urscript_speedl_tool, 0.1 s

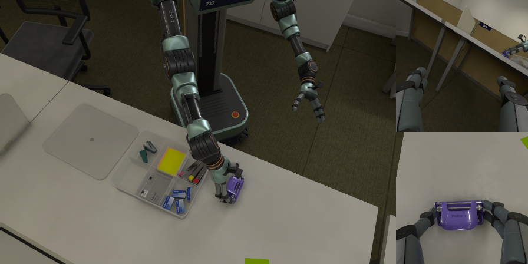R 130 981 393, 45 87 -21, -42 0 -91, 81, tips 0 -53 146, 12 44 147, -12 46 147. L 491 1079 777, -14 14 -98, -90 -43 6, 126, tips 0 75 145, 12 -74 147, -12 -74 147. Camera 1756, 1 85 53, 100 -1 0

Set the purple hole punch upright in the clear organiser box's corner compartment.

speedl(in_tool([0.000, 0.000, 0.000, 0.00, 0.00, 0.00]), a=5) # right
rq_move(125) # right
set_thumb([0.000, 0.018, 0.000]) # right
set_index([0.000, -0.016, 0.004]) # right
set_middle([0.000, -0.021, 0.002]) # right
speedl(in_tool([0.000, 0.000, 0.000, 0.00, 0.00, 0.00]), a=5) # left
rq_move(0) # left
set_thumb([0.000, 0.000, 0.000]) # left
set_index([0.000, 0.000, 0.000]) # left
set_middle([0.000, 0.000, 0.000]) # left
